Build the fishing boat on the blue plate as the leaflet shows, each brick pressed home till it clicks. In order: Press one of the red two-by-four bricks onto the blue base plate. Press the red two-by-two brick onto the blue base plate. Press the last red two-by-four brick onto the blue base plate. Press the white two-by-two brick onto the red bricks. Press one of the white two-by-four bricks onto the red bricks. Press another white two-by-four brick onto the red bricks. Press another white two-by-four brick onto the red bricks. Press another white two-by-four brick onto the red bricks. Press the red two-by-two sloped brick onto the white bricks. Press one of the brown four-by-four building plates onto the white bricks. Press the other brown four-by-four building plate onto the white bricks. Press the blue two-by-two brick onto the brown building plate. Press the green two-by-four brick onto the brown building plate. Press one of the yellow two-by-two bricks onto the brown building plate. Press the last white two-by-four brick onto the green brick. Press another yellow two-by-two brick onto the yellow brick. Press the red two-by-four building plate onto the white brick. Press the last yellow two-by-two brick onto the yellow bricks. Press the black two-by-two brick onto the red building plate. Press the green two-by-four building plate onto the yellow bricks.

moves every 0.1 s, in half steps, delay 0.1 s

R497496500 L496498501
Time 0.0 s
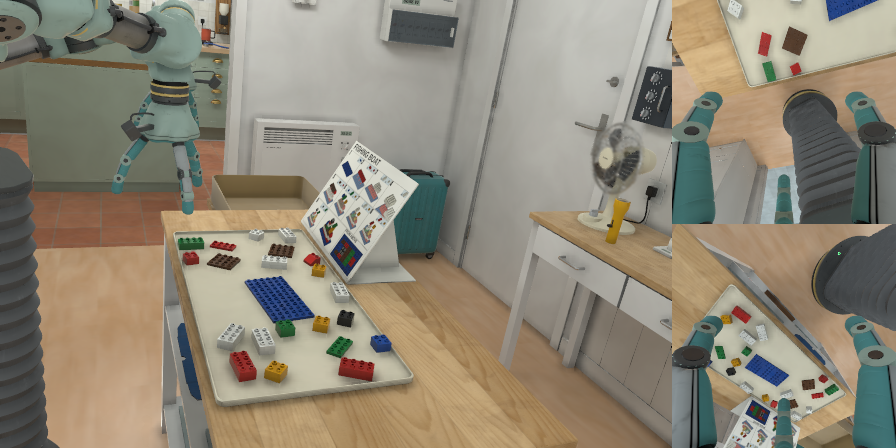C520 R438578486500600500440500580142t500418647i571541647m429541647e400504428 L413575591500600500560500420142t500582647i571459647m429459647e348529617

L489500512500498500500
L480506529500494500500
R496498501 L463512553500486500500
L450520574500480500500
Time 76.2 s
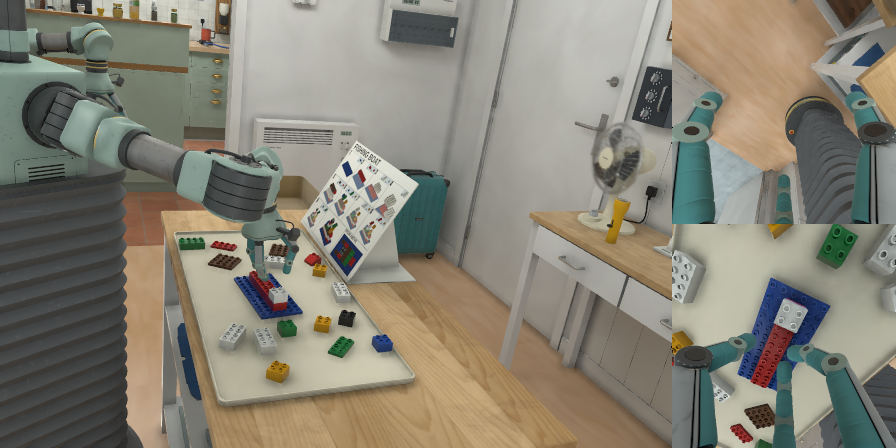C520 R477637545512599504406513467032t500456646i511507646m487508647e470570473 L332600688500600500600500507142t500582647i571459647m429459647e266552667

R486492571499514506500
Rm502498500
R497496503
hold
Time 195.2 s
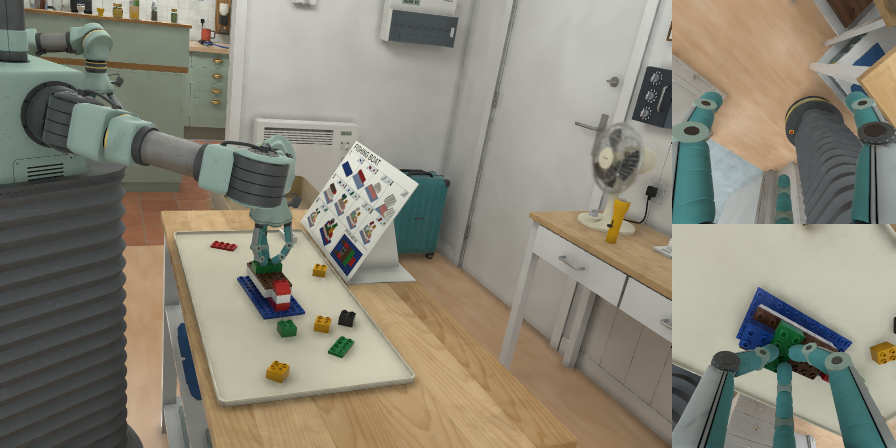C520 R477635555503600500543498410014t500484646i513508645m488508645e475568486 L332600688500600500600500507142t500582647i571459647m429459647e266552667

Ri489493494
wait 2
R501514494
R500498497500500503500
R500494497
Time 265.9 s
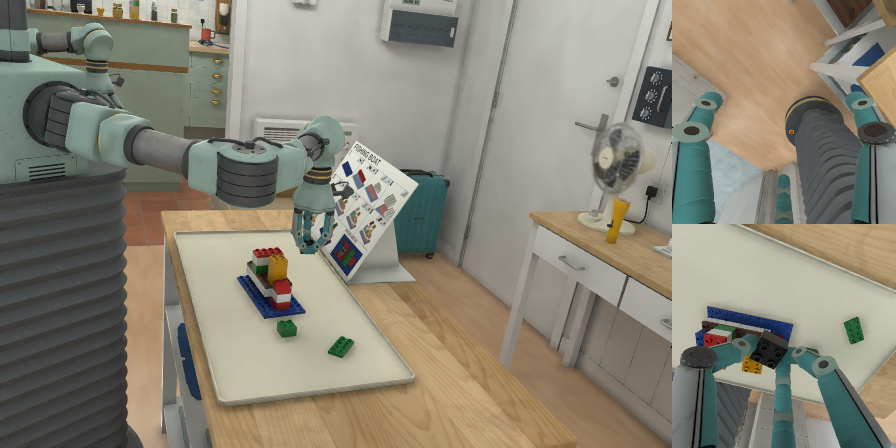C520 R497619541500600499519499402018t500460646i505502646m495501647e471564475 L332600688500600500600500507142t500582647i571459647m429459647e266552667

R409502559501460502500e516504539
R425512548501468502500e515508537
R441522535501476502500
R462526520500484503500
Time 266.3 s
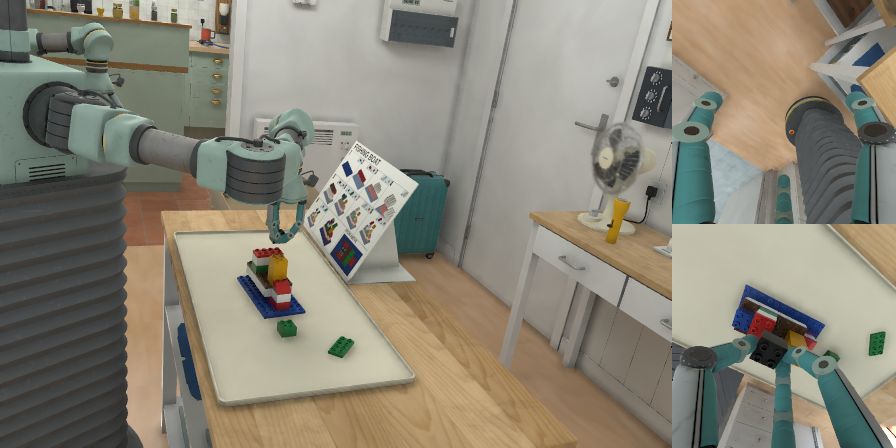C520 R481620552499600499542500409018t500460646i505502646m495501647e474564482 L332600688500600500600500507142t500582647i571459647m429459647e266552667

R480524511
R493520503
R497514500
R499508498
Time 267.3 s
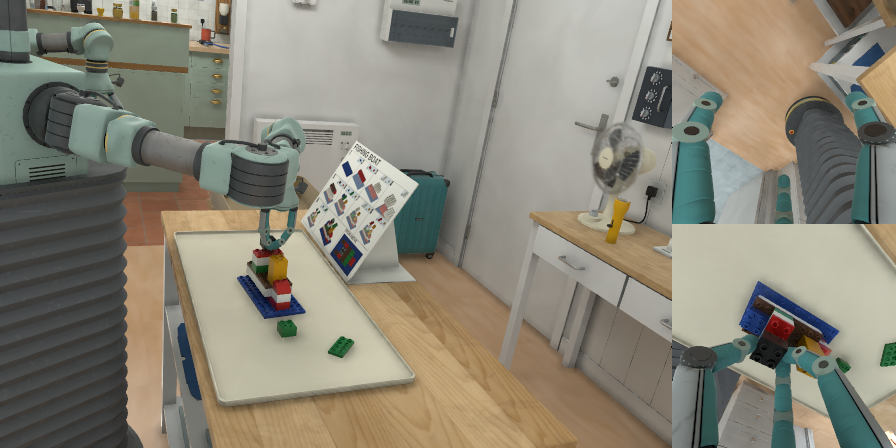C520 R479625553498600499545500411018t500460646i505502646m495501647e475566484 L332600688500600500600500507142t500582647i571459647m429459647e266552667

R502510499
hold
R499502498
hold
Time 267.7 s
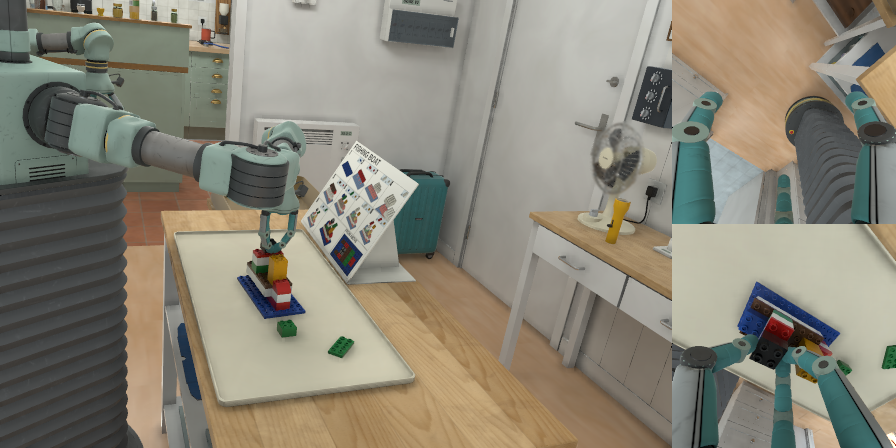C520 R479627553498600499545500411018t500460646i505502646m495501647e475567484 L332600688500600500600500507142t500582647i571459647m429459647e266552667

hold
hold
R496502498
R495502497
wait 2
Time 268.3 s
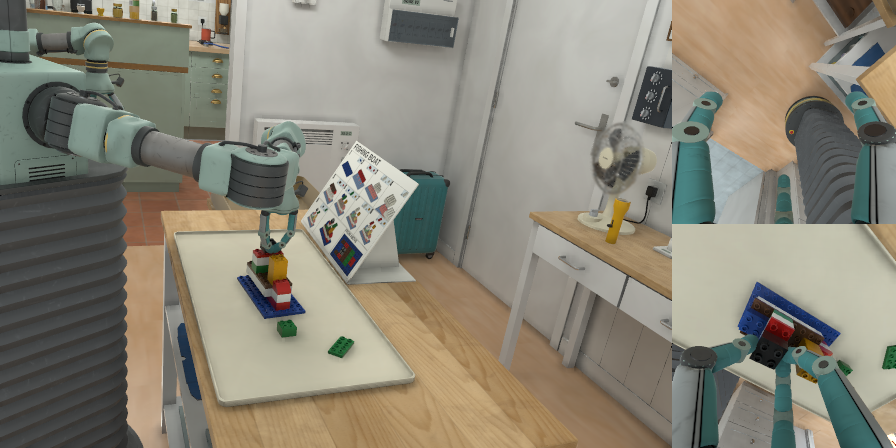C520 R479627553498600499545500411017t500460646i505502646m495501647e475567484 L332600688500600500600500507142t500582647i571459647m429459647e266552667

R497508497499500498500
R499514496
R499522496497500497500
R501524494496500498500
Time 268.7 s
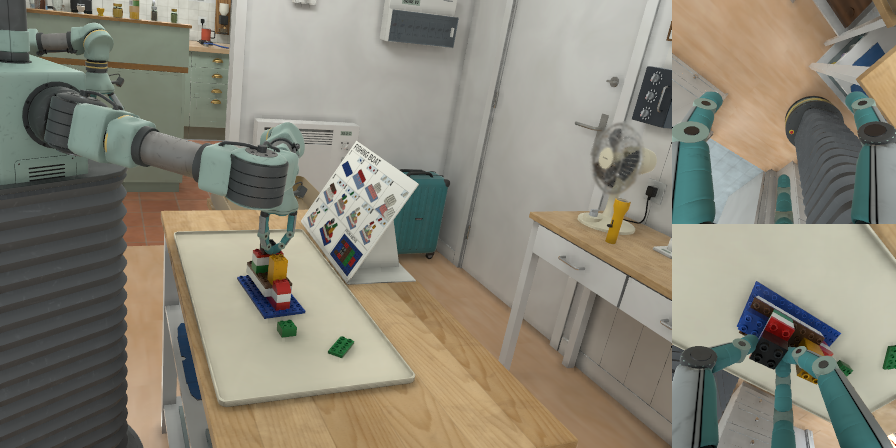C520 R479628553499600499545500411017t500460646i505502646m495501647e475567483 L332600688500600500600500507142t500582647i571459647m429459647e266552667

R499522493
hold
hold
hold
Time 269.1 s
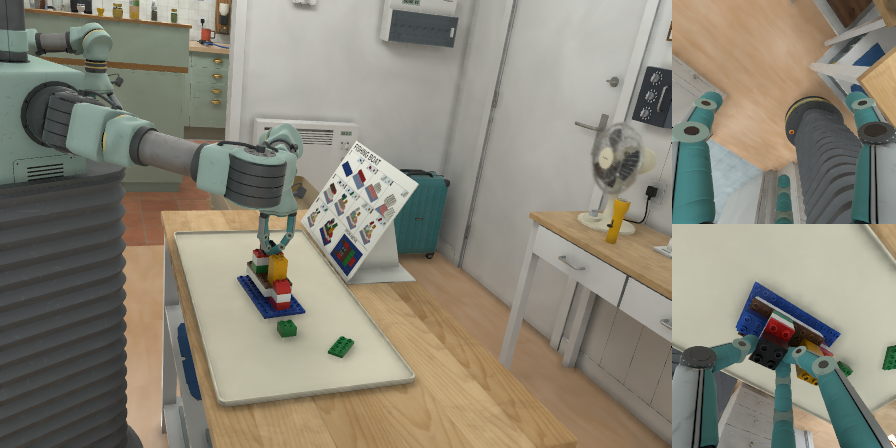C520 R479628553500600499545499411017t500460646i505502646m495501647e475567483 L332600688500600500600500507142t500582647i571459647m429459647e266552667

R500508497498500501500t500513497i483491489m517491488
R499500498500500503500t500500501i499500500m501500500
R500496500t500499500i501501500m499501500
Rt500498500i502501500m498501500
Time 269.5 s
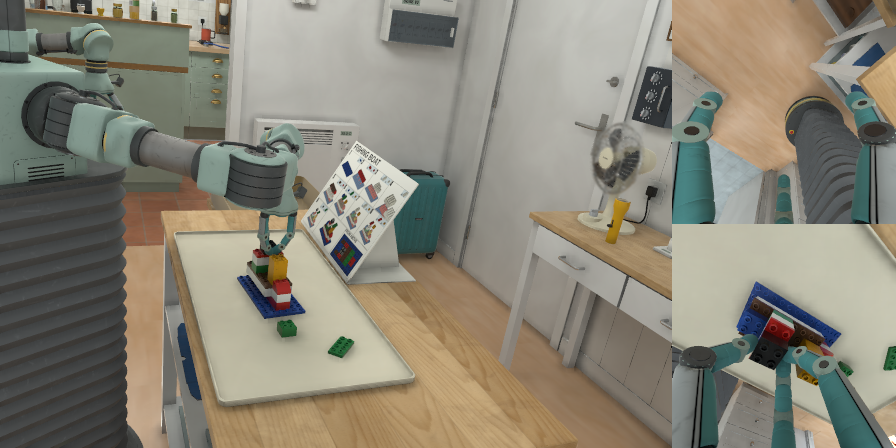C520 R479628553499600500545500411020t500458646i506503647m494503648e475567483 L332600688500600500600500507142t500582647i571459647m429459647e266552667

R499496498t500497499i503501499m498501499
R499490498t500492500i509505499m491505499
R502474493502498499500t500484500i524514499m475515498
R509458485502494499500t500481500i529518500m470518499
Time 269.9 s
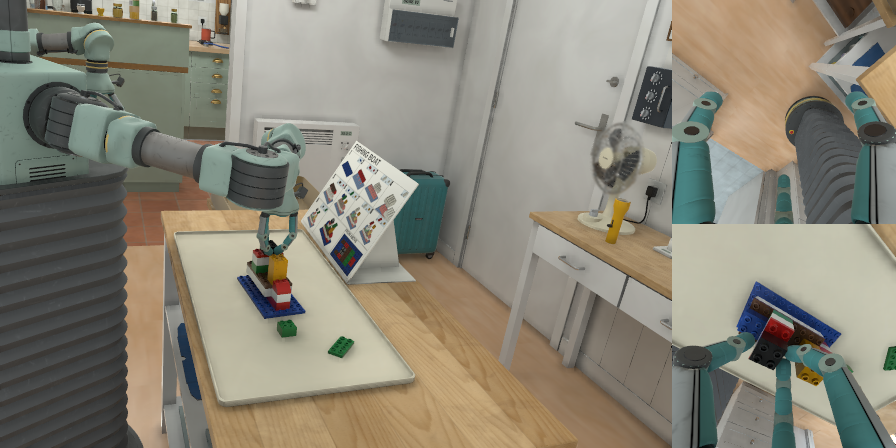C520 R479628553498600499545500411033t500452646i512506646m489506647e475567484 L332600688500600500600500507142t500582647i571459647m429459647e266552667

R529452463502486499500t500488500i526515500m474516500
R549456440500476500500t500497500i515509500m485509500
R571468416500468500500t500504500
R583478402500462500500t500506500
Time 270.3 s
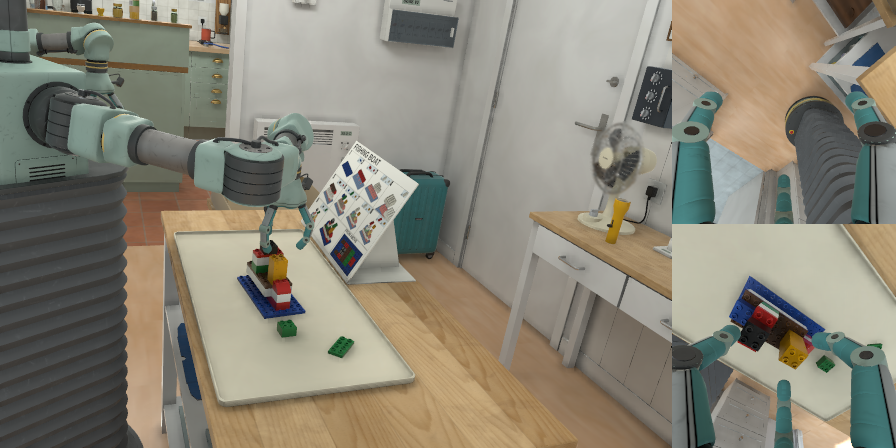C520 R486620545499600500555500416086t500439646i540523647m460523646e472563476 L332600688500600500600500507142t500582647i571459647m429459647e266552667

R591490393502458499500t500507500
R592498391502456499500t500507500
R592506391500456497500t500507500
R592514391499456498500t500506500
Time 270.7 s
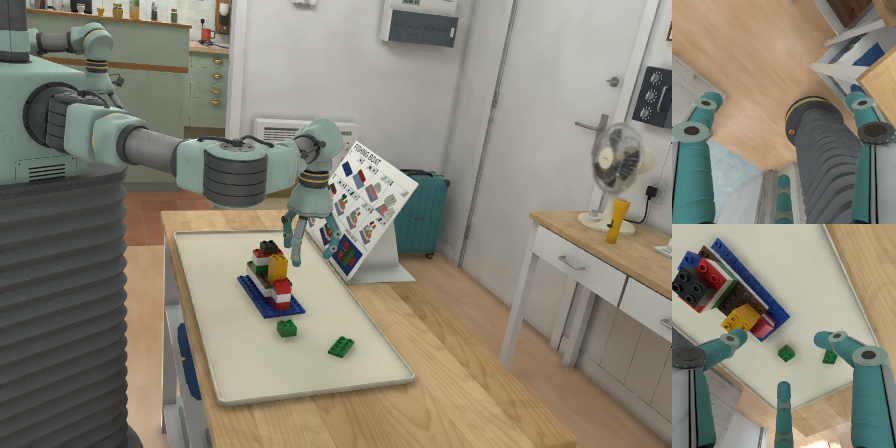C520 R500619530499600500571501430082t500447646i540523647m459523646e468562468 L332600688500600500600500507142t500582647i571459647m429459647e266552667

R591524393499458498500t500505500
R589536397499458498500
R579556404500462497500
R568576419500466497500
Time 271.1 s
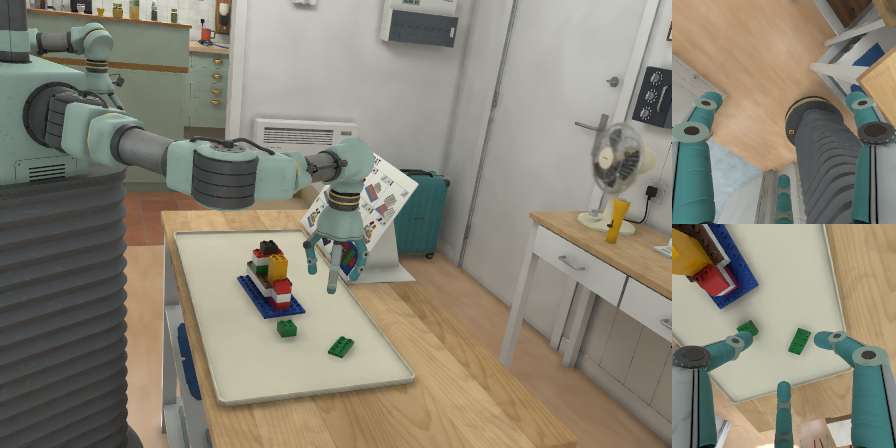C520 R517625510499600500587501451078t500453646i540523647m459523646e465562463 L332600688500600500600500507142t500582647i571459647m429459647e266552667

R546590442500476497500
R528592467
R511578486
R503556495500498500500
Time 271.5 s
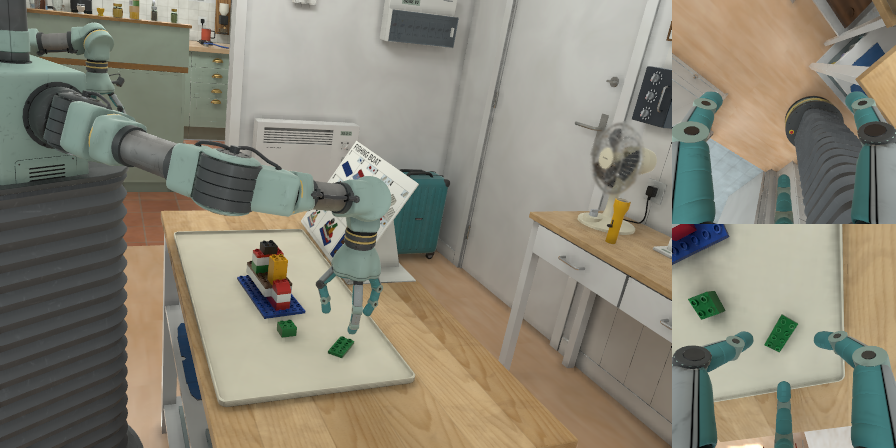C520 R523639503500600500592500461078t500453646i540523647m459523646e465564464 L333600688500600500600500507142t500582647i571459647m429459647e266552667

R499532498
R497512500
hold
hold
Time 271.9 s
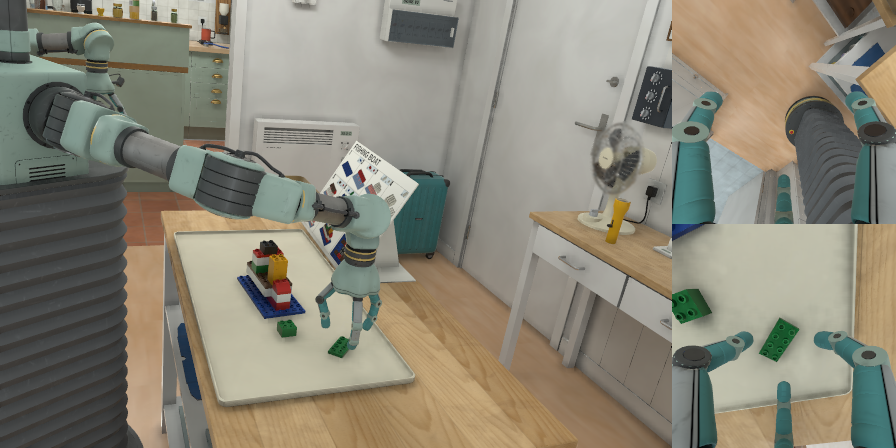C520 R523645503499600500592501461078t500453646i540523647m459523646e466566466 L333600688500600500600500507142t500582647i571459647m429459647e266552667

hold
Rt500511500i490495500m510494500
Rt500515501i491495502m509495502
Rt500515500i491495501m509495501
Rt500512500i491495500m509495501
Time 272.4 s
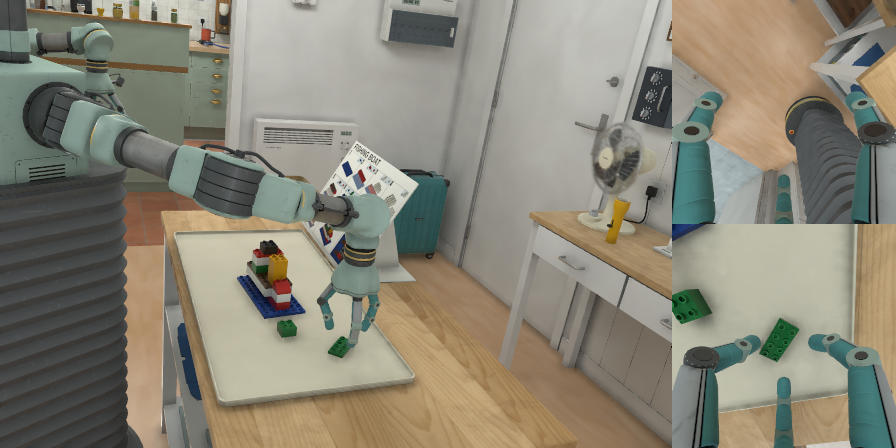C520 R523645503500600500592500461057t500466647i532519648m467519648e466566466 L333600688500600500600500507142t500582647i571459647m429459647e266552667

Ri489494499m510494499
Ri489494499m510494499
Rm508496499
hold
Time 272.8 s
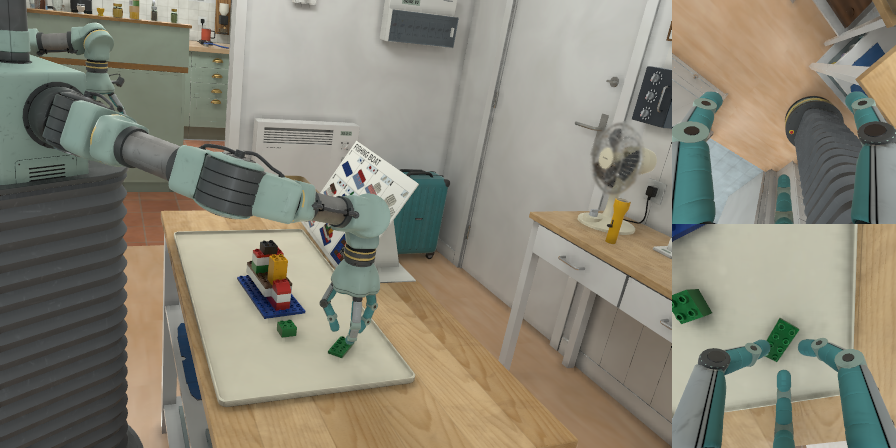C520 R523645503500600500592500461036t500473647i522513647m477513647e466566466 L332600688500600500600500507142t500582647i571459647m429459647e266552667

Rm502499500
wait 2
R496514498
R492530496
R492538496
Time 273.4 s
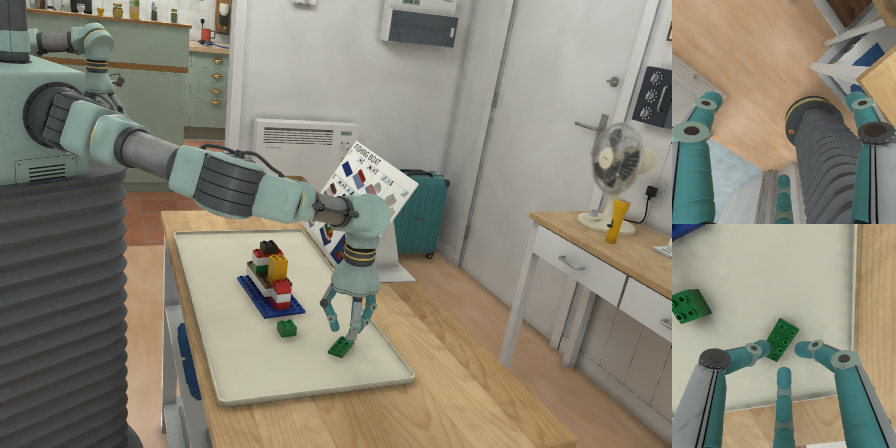C520 R523646502500600500592500461032t500473647i520512647m480512647e466566466 L332600688500600500600500507142t500582647i571459647m429459647e266552667

R493532498
R497518500
hold
hold
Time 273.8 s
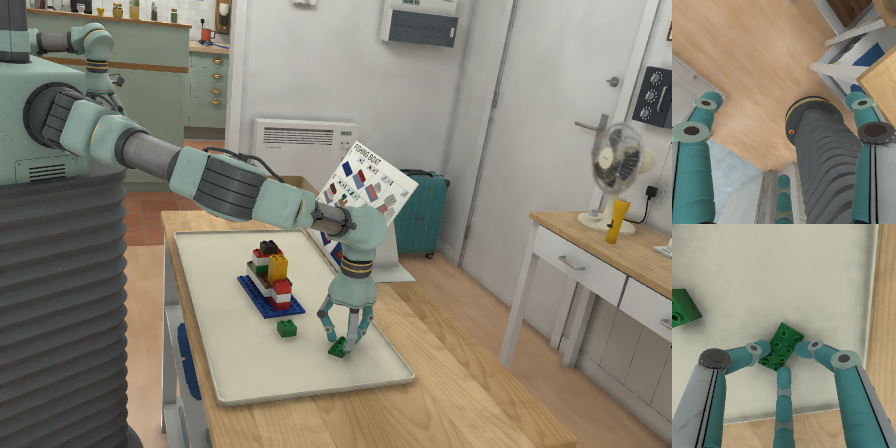C520 R523651502500600500592500461032t500473647i519512647m480512647e467567467 L333600688500600500600500507142t500582647i571459647m429459647e266552667

Ri501500500
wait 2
Rt500505500i496498500m504497500
hold
Rt500505500i496498500m504497500
Rt500505500i496497500m505498500
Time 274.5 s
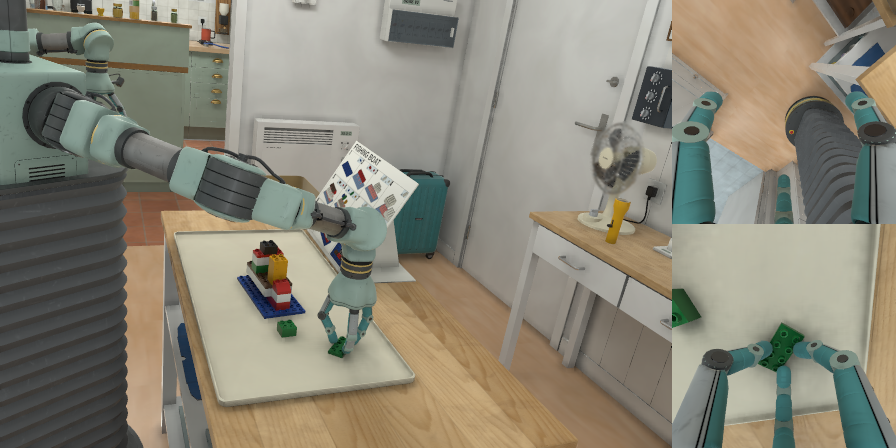C520 R523651502500600500592500461026t500477647i517510647m483510647e467567467 L332600688500600500600500507142t500582647i571459647m429459647e266552667

Rt500505500i496498500m505498500
Rt500505500i496498500m505498500
Rt500502499i499499499m502499499
Rt500507497i493495496m507495496
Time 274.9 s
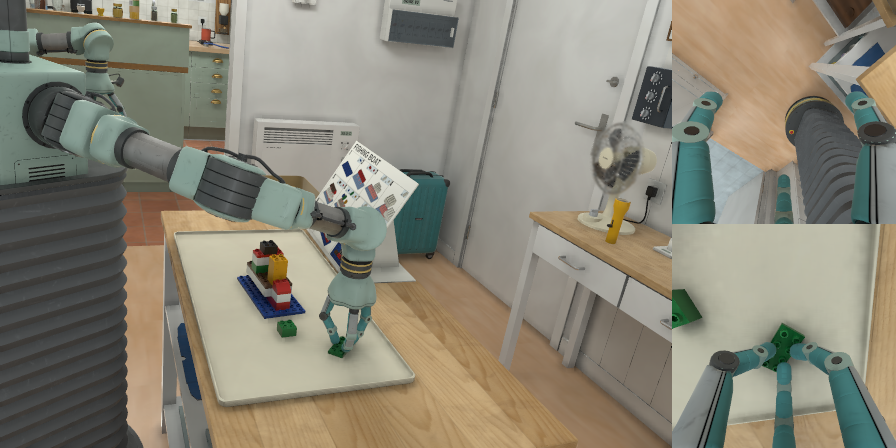C520 R522651502500600500592500461018t500481648i514509647m486508647e467567467 L332600688500600500600500507142t500582647i571459647m429459647e266552667

hold
Rt500506498i493496497m508495497
Rt500506498i493496497m507496497
Rt500507497i492495496m508495496
Ri491495496m510495495
Rt500508496i490494495m511494494
Rt500509496i489494494m512493494
Rt500510495i488493493m513493493
Rt500511495i487492493m514492492
Rt500512494i486492492m515492491
R497498500i485491491m516491491
R497480500t500513493i484491490m517490489
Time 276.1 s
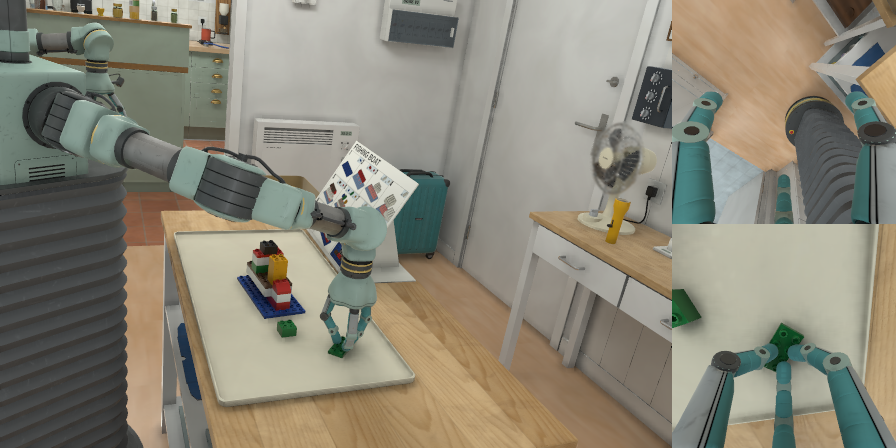C520 R523651502500600500592500461014t500483646i512507646m488507646e467567467 L332600688500600500600500507142t500582647i571459647m429459647e266552667

R497456500t500514493i483490489m518490489
R494422502502502499500t500515492i482490488m519489488
R488400507502504499500t500516492i481489488m520489487
R474384521500512500500t500517491i480488487m521488486
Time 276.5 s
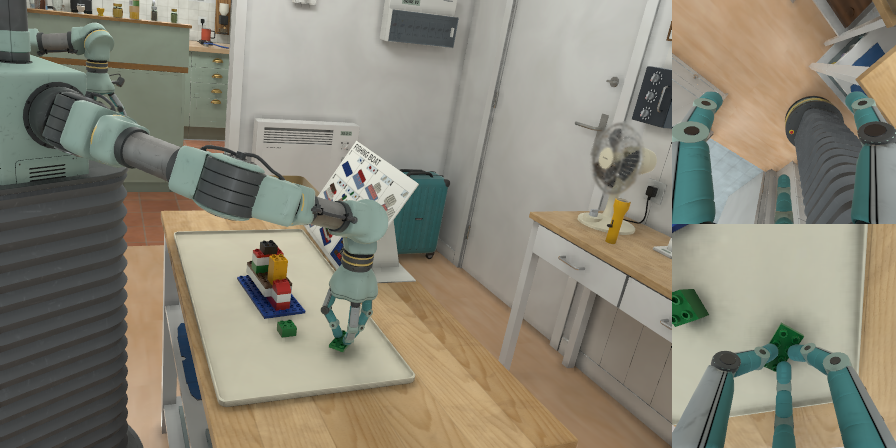C520 R523646502500600500592500461014t500483646i512507646m488507646e466566465 L333600688500600500600500507142t500582647i571459647m429459647e266552667

R458382540500520500500
R438396560500532500500
R424416577500540500500
R414440588500546500500
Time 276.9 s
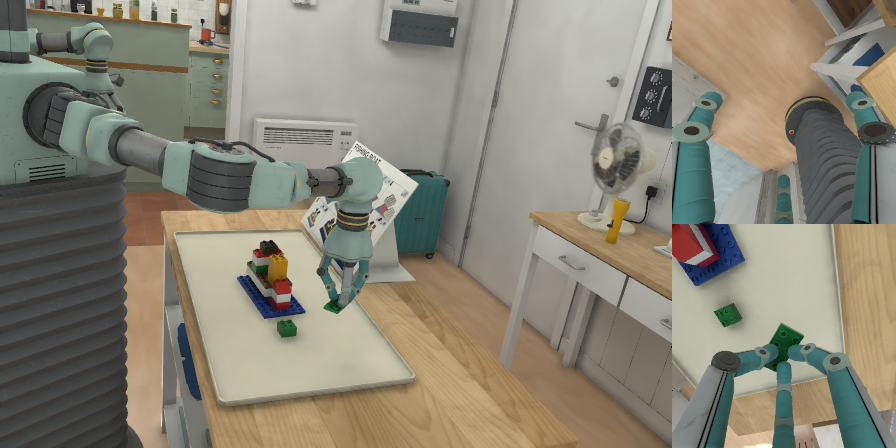C520 R517627508500600501588500452014t500484646i512507646m488507646e464562462 L332600688500600500600500507142t500582647i571459647m429459647e266552667

R408456593500548500500
R406470594500550500500
R405478593501550502500
R413488586501546502500e526500541 Le506500501
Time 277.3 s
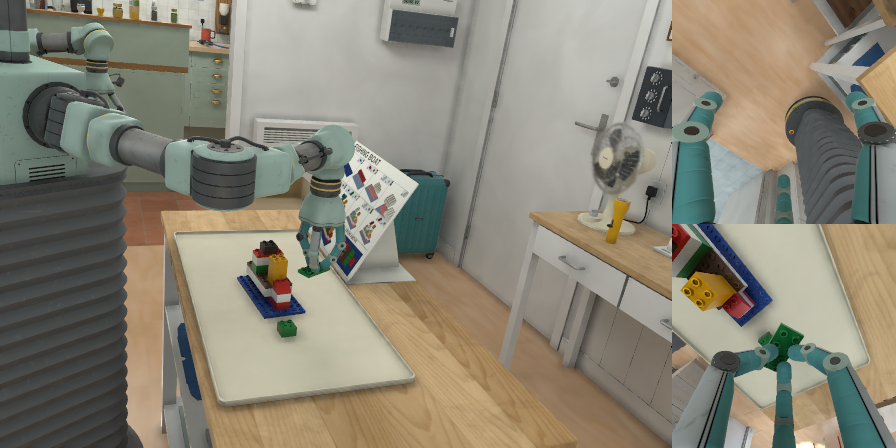C520 R503619523501600500572499431014t500484646i512507646m488507646e465561463 L332600688500600500600500507142t500582647i571459647m429459647e266552667

R421494577501540502500
R435500563501534502500
R448504550500528500500
R465510533500520500500
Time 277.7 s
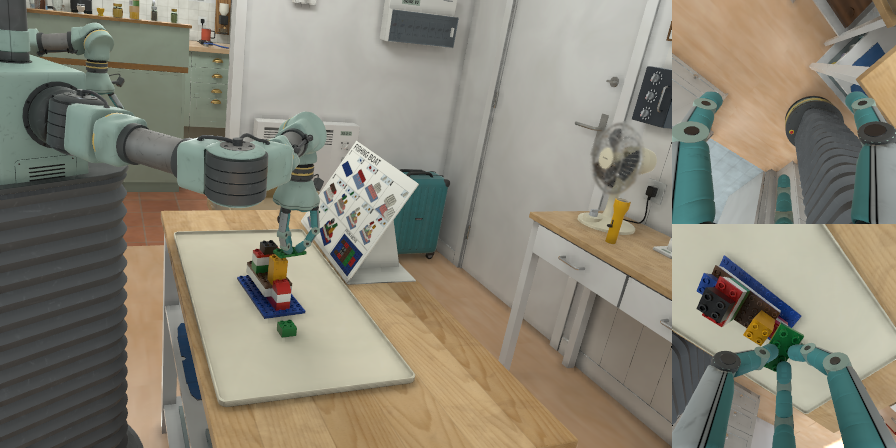C520 R489617537501600500553500415014t500484646i512507646m488507646e468562469 L332600688500600500600500507142t500582647i571459647m429459647e266552667

R478512520
R489514509501506502500
R494512502
R497508500
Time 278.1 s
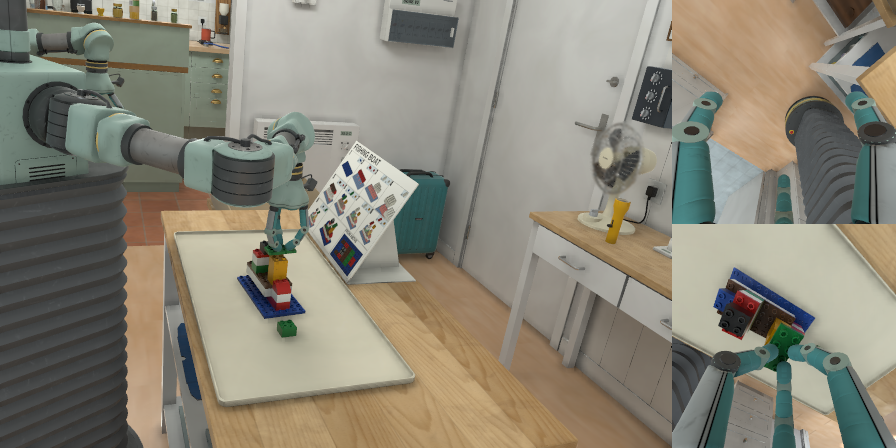C520 R485620542501600500545500411014t500484646i512507646m488507646e470563473 L332600688500600500600500507142t500582647i571459647m429459647e266552667

hold
hold
hold
R499502498499500498500
R499508498497500500500
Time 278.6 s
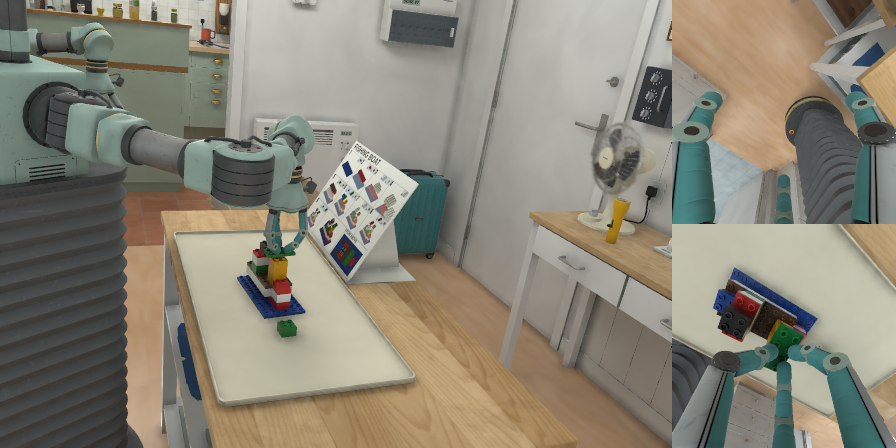C520 R485621542500600501545500411014t500484646i512507646m488507646e470563473 L332600688500600500600500507142t500582647i571459647m429459647e266552667

R499510498
R499510498
hold
R499502498
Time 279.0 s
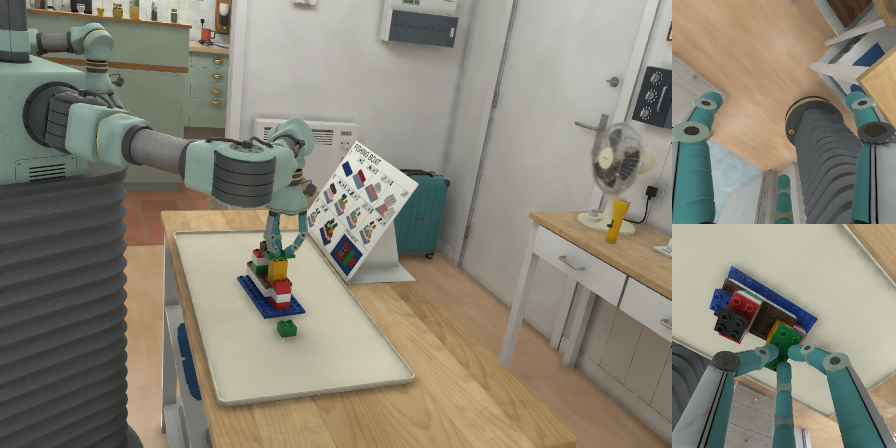C520 R485623542500600499545499411014t500484646i512507646m488507646e470563473 L332600688500600500600500507142t500582647i571459647m429459647e266552667

hold
hold
hold
R499508498499500498500t500515493i481490488m519489488
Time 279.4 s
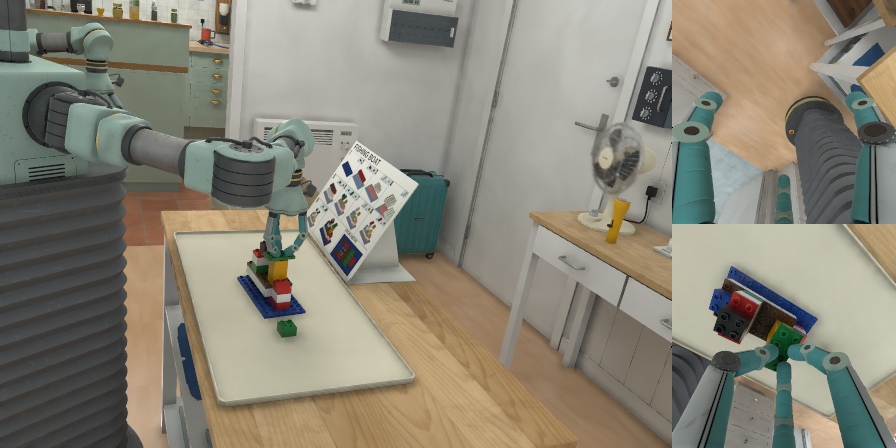C520 R485623542500600499545499411014t500484646i513506646m488507646e470563473 L332600688500600500600500507142t500582647i571459647m429459647e266552667

R499514498t500513494i483491490m517490490
R499520496497500497500t500512494i484492491m516491490
R499524496t500511495i485492492m515491491
R499524493t500510495i486493492m514492492
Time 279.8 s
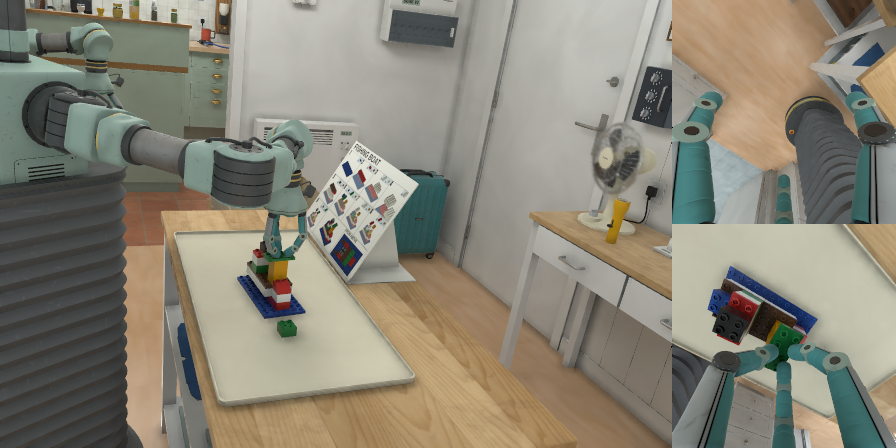C520 R485623542501600499545499411014t500484646i513506646m488507646e471564473 L332600688500600500600500507142t500582647i571459647m429459647e266552667

hold
Ri487494493m513493493
hold
Rt500510496
hold
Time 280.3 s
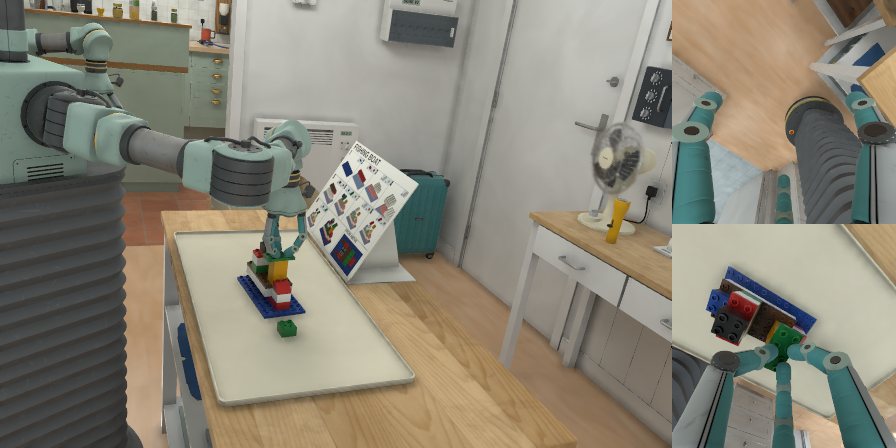C520 R485624542503600499545498411014t500483646i513506646m487507646e471564473 L332600688500600500600500507142t500582647i571459647m429459647e266552667

hold
R500508497
R500498500500500503500
R500496500
hold
R499496498
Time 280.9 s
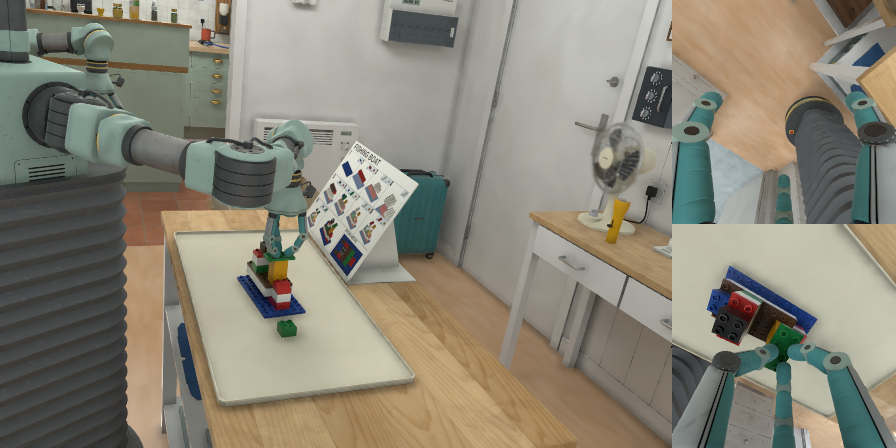C520 R485623542501600499545498411014t500484647i513506646m487507646e471564474 L333600688500600500600500507142t500582647i571459647m429459647e266552667

hold
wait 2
Rt500506496i491496495m509495495
Rt500491500i506504500m494503500
Rt500476501i522514501m478513501
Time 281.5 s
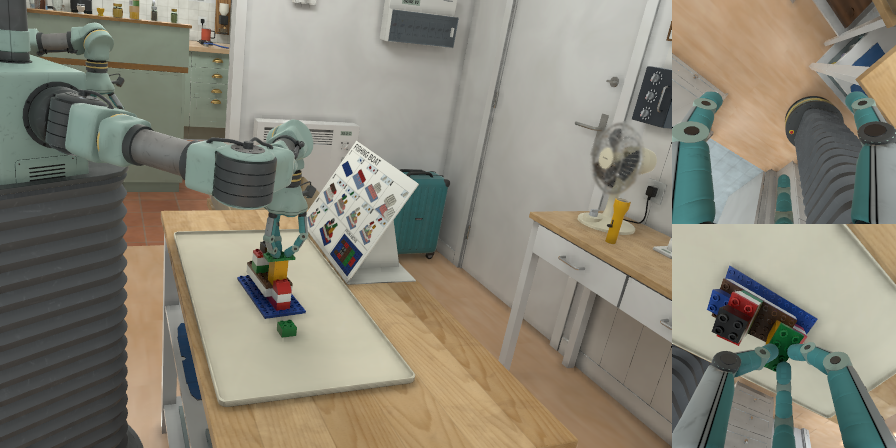C520 R485623542501600499545498411015t500483646i513506646m487507646e471564473 L332600688500600500600500507142t500582647i571459647m429459647e266552667

Rt500470501i526516501m474515501
Ri523514501m477513501
hold
hold
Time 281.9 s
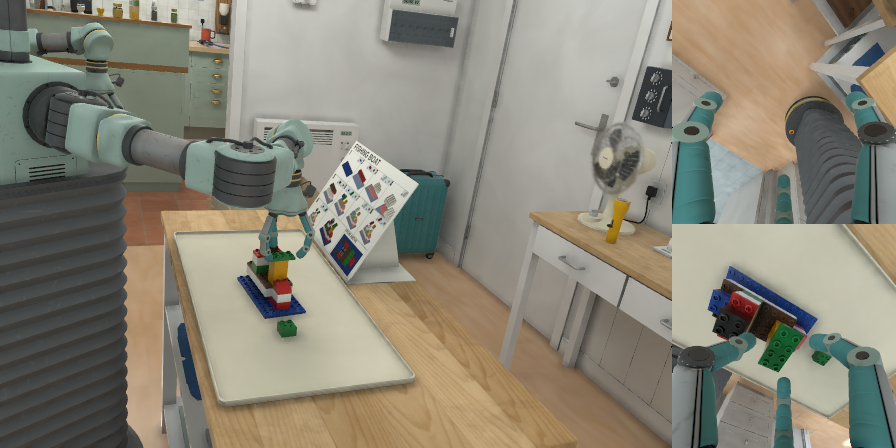C520 R485623542501600499545498411072t500455647i537522647m463521647e471564473 L332600688500600500600500507142t500582647i571459647m429459647e266552667

hold
R499496498
R499494498
R499492498
R499490498
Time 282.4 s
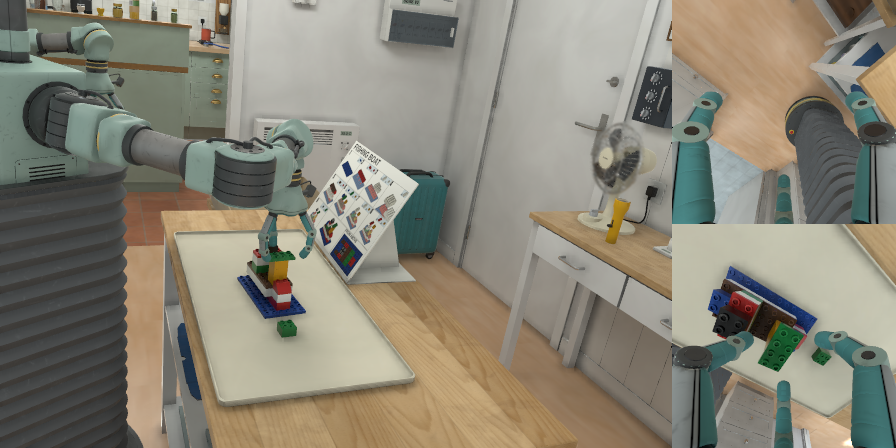C520 R485623542501600499545498411078t500453647i541524647m460523647e471564473 L332600688500600500600500507142t500582647i571459647m429459647e266552667

R499478498
R497462497
R496440488
R491422474
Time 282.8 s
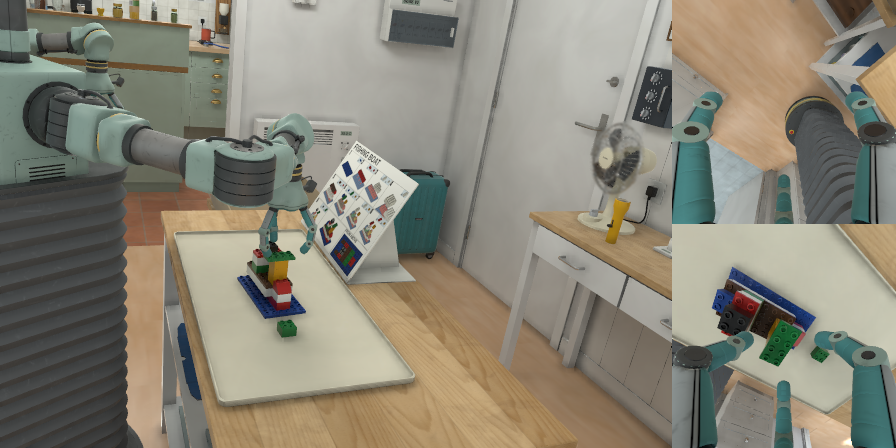C520 R485618542501600499545498411078t500453647i541524647m460523647e470562473 L332600688500600500600500507142t500582647i571459647m429459647e266552667

R485418447
R477428415
R472448386501500502500
R469466370
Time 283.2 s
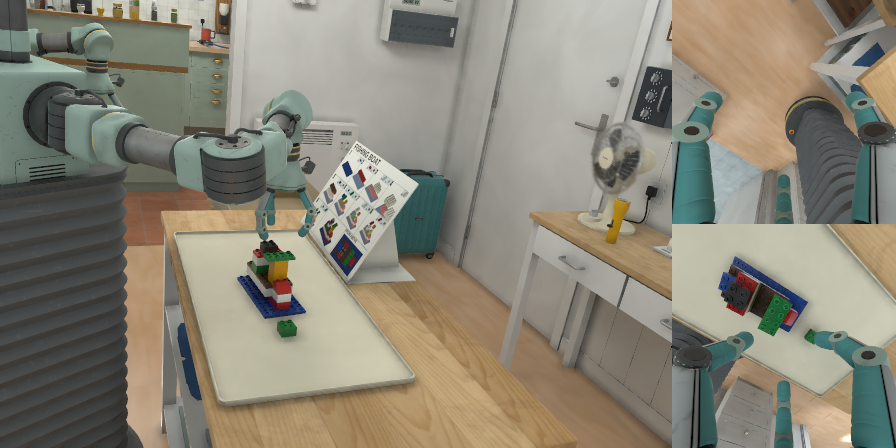C520 R482607533502600499545498411078t500453647i541524647m460523647e467560467 L332600688500600500600500507142t500582647i571459647m429459647e266552667

R469482373
R471494385
R477504408500500503500e433504431
R484512436
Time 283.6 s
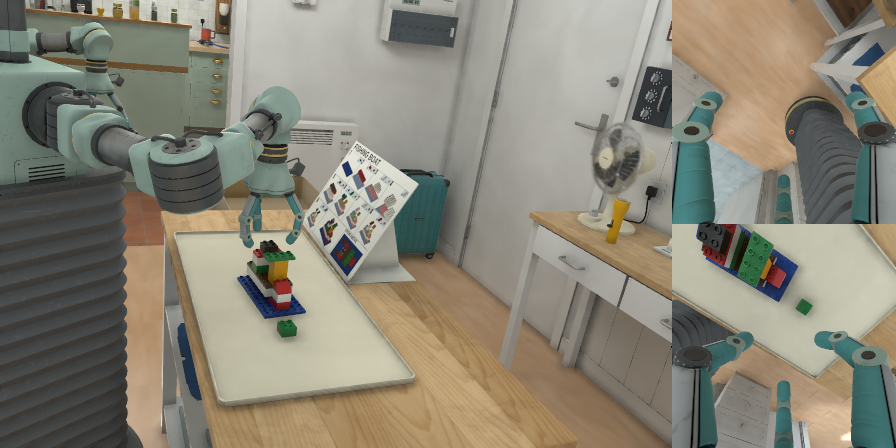C520 R477604512501600500545500411078t500453647i541524647m460523647e454559450 L332600688500600500600500507142t500582647i571459647m429459647e266552667

R489514465
R495510484500500500500
hold
hold
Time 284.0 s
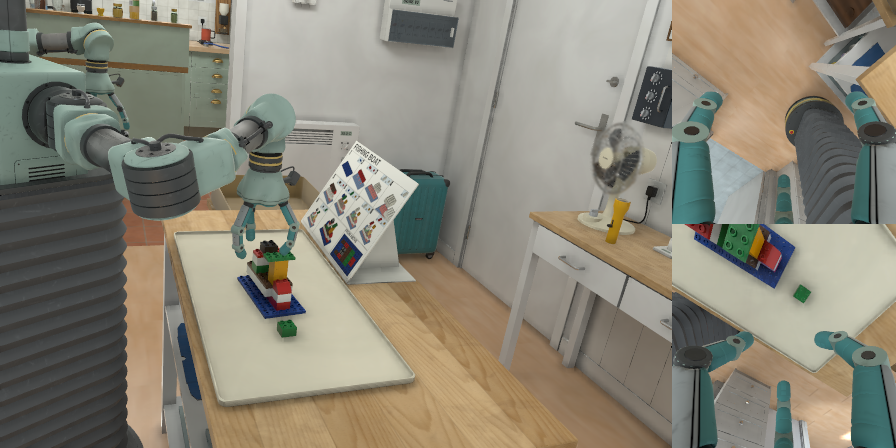C520 R476606506500600500545500411078t500453647i541524647m460523647e447560443 L332600688500600500600500507142t500582647i571459647m429459647e266552667

hold
hold
hold
hold
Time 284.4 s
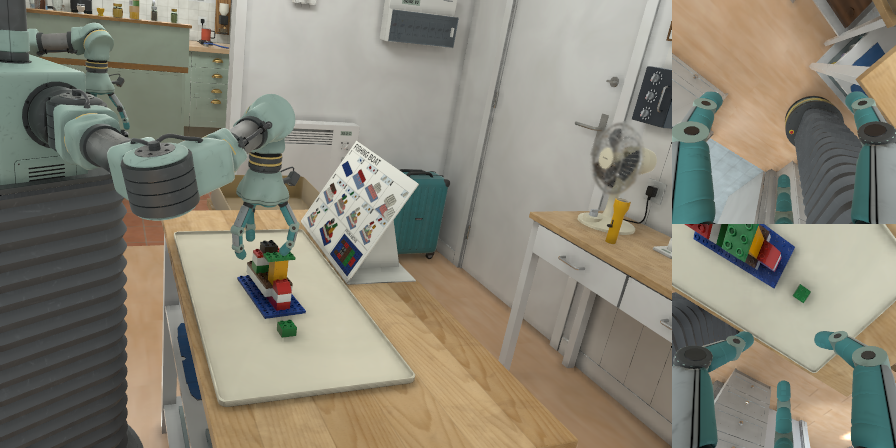C520 R476606506500600500545500411078t500453647i541524647m460523647e446560443 L332600688500600500600500507142t500582647i571459647m429459647e266552667

hold
hold
hold
hold
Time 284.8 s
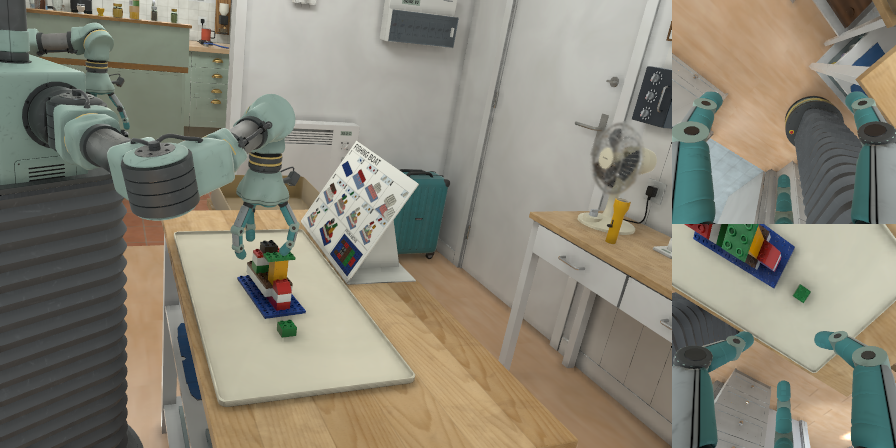C520 R476606506500600500545500411078t500453647i541524647m460523647e446560443 L332600688500600500600500507142t500582647i571459647m429459647e266552667

done
